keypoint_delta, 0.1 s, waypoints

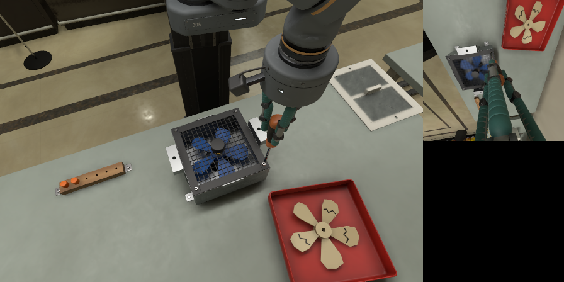R 116 427 270, 1 100 0, 82 -1 -57, 31. Base. Camera 687, -4 86 50, 100 4 0

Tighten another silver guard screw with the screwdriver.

R500508500508500495492500505 B500500500
